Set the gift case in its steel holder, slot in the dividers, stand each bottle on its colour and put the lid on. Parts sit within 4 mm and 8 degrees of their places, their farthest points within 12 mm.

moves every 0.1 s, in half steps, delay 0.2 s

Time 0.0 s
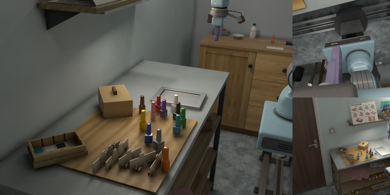C524 R575583578500600501538499593072e649509556

hold
B500502500
B500507500
B500515500
B500523500
B500531500
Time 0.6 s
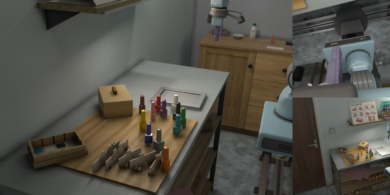C524 R574583575500600500538499593072e648509553

B500537500
B500543500
B500549500
B500555500
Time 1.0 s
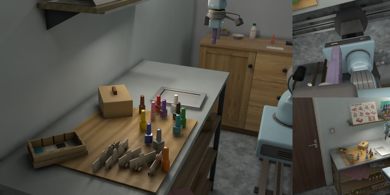C524 R568583561500600500538499593072e642509539

B501559500
B501562500
B500565500
B500568500
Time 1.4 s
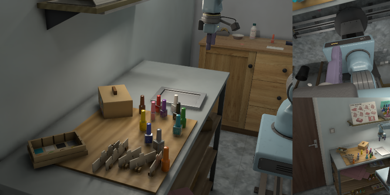C524 R558583538501600500538499593072e633509516

B500569500
B500570500
B500570500
B500569499
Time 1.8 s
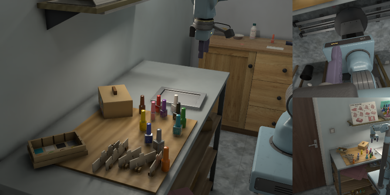C524 R547583510500600501538499593072e621509488

B501567499
B500563500
B499559500
B500555500
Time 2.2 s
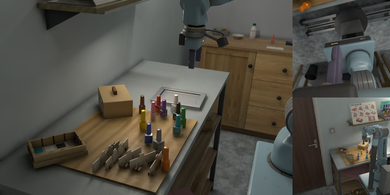C524 R536584483501600501538499592072e610509462

B501550500
B500545500
B500539500
B500532500
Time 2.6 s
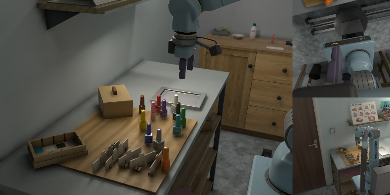C524 R528583463501600501538499592072e602509441

B500525500
B500518500
B500510500
hold
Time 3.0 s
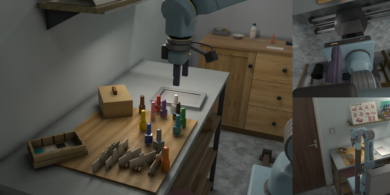C524 R523583452501600501538499592072e598509430

hold
hold
hold
hold
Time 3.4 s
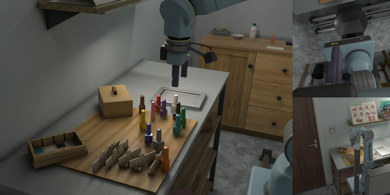C524 R523583452500600501538499592072e597509430

R478500504500506500500
R454504510500516500500
R427522517500532500500
R413538522500548500460
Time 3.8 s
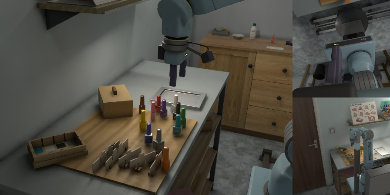C524 R518584453501600501543499590072e593510431

R407548522500560500460
R409552521500566500460
R416550518499570502460
R418550519499572502471
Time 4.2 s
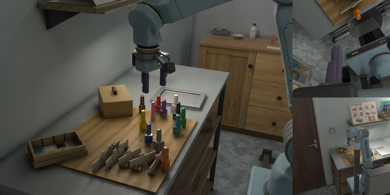C524 R497594458501600500580499560044e572515437

R420550519500576500500
R422550520500576500500
R424550519499576502500
R425548517501576502500
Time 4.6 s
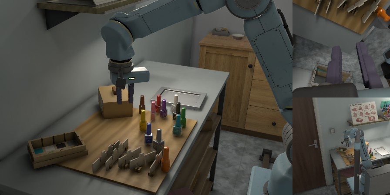C524 R481604461501600500599499514021e554524440

R423550516502576501500
R421552518500576500500
R420554519499572502500
R420556519499568502500
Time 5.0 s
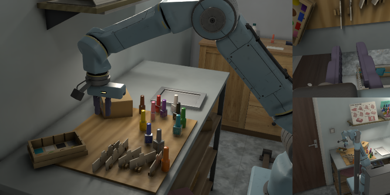C524 R465614465501600500591499459021e536538439

R416562518499564502500
R416566520499558502500
R422568518499544502500
R433566517499532502500
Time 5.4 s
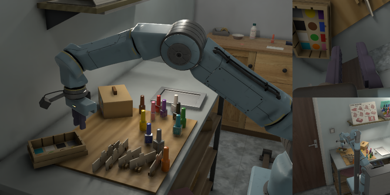C524 R447627469500600500561500421021e520558441

R451558513499520502500
R469550508500510500500
R486528505500504500500
hold
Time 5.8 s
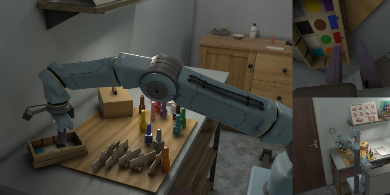C524 R435641472500600500547500412021e511579445

R499500502499500502500
hold
hold
R499510502
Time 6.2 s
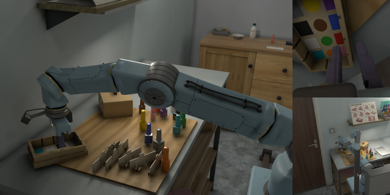C524 R435642472500600500546500411021e511580445

R498520501501502498500
R496530501
R498530499
R501530498
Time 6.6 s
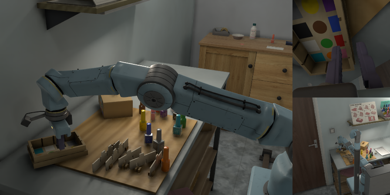C524 R434645472501600500546500411021e510584446

R501528496
R501522496
R504512495
hold
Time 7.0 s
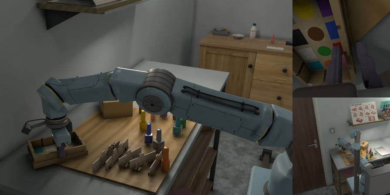C524 R434652472501600500546500411021e509585445

R501500498
hold
R500500500500500500478
R500500500
hold
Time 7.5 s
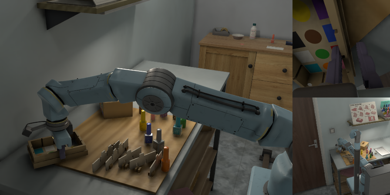C524 R435652471500600500546500411021e510585445

hold
hold
hold
hold
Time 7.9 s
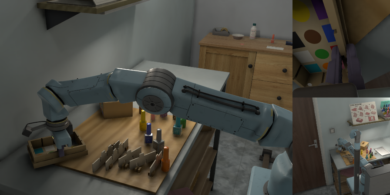C524 R435652471500600500546500411007e510585445

hold
R505474505500498500500
R515450512500496500500
R536440528500488500500
R552450543500478500500
R560460552500470500500
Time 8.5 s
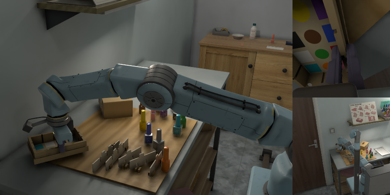C524 R437645473500600500548500412007e512576445

R563466550500462500500
R560474547501458498500
R558476547501456498500
R556480546500454500500
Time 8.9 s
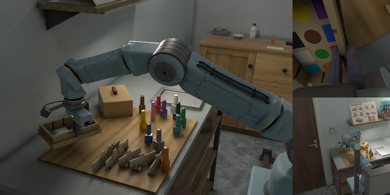C524 R452636485500600500571500430007e521561450

R554482546500452500500
R552484543500450500500
R552484543500448500500
R550484543500448500500
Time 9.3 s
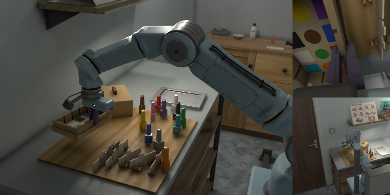C524 R462633493500600500590500456007e529552457

R550484543500446500500
R551486541500446500500e541474538
R551484541500448500500
R551486541500448500500
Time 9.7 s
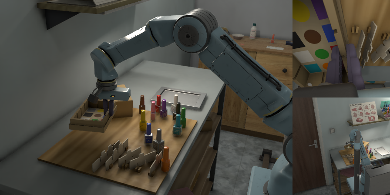C524 R475629503500600500600500499007e537546464

R549486540500446500500
R549486540500448500500
R552484543500448500500
R554484544500448500500
